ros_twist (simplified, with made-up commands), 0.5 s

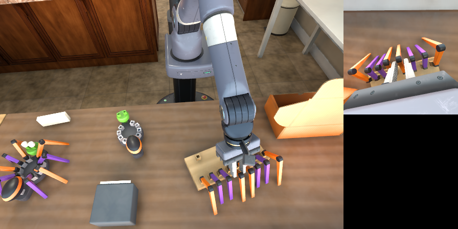R 671 104 100, 34 12 -93, 33 -94 0, 21. Base. Camera 876 -65 687, -59 -3 -80, 4 100 -7

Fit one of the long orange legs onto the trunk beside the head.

twist: {linear: {x: 0.000, y: 0.000, z: -0.029}, angular: {x: 0.00, y: 0.00, z: 0.00}}
gripper: {position: 0.002}
cmd_vel: {linear: {x: 0.000, y: 0.000}, angular: {z: 0.000}}
